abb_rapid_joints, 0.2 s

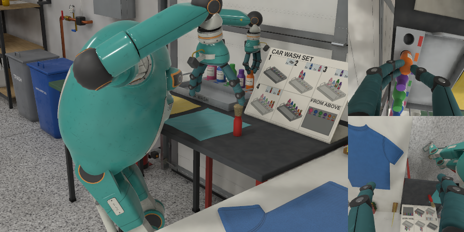R joints -48 92 97 115 -60 103 66, 289 -429 1115, 14 16 -98, -77 63 0, 126, tips 0 -75 146, 12 74 147, -12 74 147. L joints 82 90 -65 76 -84 87 -127, 502 535 931, -1 5 -100, -68 -73 -3, 14, tips 0 17 145, 12 -11 146, -12 -17 147. Torso joints 437. Base. Camera 218 -1568 1468, -3 94 -34, 100 3 -1
T_ROB_R: MoveAbsJ [-47.7,91.9,96.7,115.4,-59.8,102.7,66.0], vmax, fine, tool0;
T_ROB_R: g_MoveTo 126.1;
T_ROB_R: Set_thumb [0.0,-74.9,145.6];
T_ROB_R: Set_index [11.5,73.6,146.7];
T_ROB_R: Set_middle [-11.5,73.6,146.7];
T_ROB_L: MoveAbsJ [81.8,90.1,-64.8,75.7,-83.5,86.9,-127.0], vmax, fine, tool0;
T_ROB_L: g_MoveTo 13.6;
T_ROB_L: Set_thumb [0.0,16.9,144.8];
T_ROB_L: Set_index [11.5,-11.0,145.9];
T_ROB_L: Set_middle [-11.5,-16.5,146.9];
Set_torso [436.8];
Set_base [0.0,0.0,0.0];

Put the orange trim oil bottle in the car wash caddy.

T_ROB_L: MoveAbsJ [80.5,89.6,-65.1,75.6,-83.7,85.2,-127.0], vmax, fine, tool0;
T_ROB_L: g_MoveTo 0.0;
T_ROB_L: Set_thumb [0.0,-8.4,132.0];
T_ROB_L: Set_index [11.5,6.6,137.2];
T_ROB_L: Set_middle [-11.5,6.6,136.9];
Set_base [-0.2,-0.1,0.0];
